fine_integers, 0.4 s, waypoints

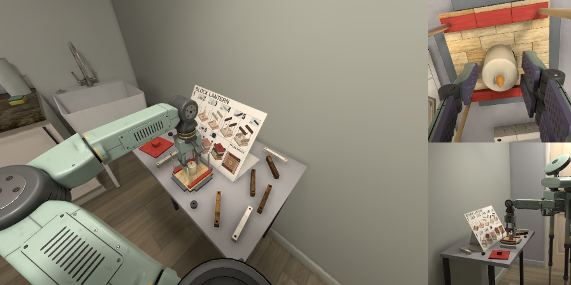R 635 170 887, 0 0 -100, -72 70 0, 46. Base. Head 9 39. Camera 241 13 1338, 76 12 -63, 16 -99 0
63453,17006,88700,12253,-28900,35,4642,0,0,0,1576,6871

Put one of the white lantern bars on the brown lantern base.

64187,18503,99180,14506,-27818,38,4638,-6,0,0,1576,6871
